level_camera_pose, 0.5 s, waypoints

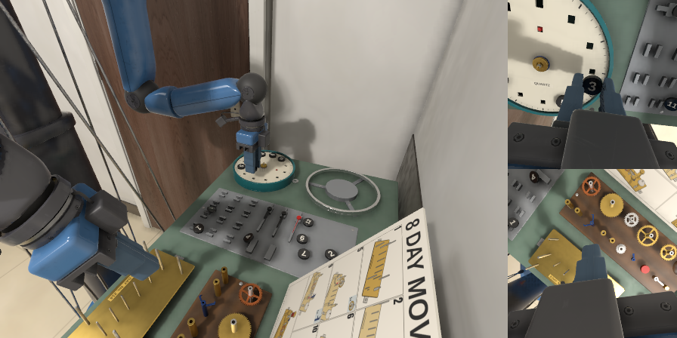R -147 288 204, 41 89 19, 43 0 -90, 0. L -9 407 621, 0 100 0, -46 0 -89, 24. Base. Camera 477, -1 56 83, 100 2 0
R463572301541589519543500410000 L498602405500600500454500411024 B500500500

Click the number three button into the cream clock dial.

L498607405501600501453501412000
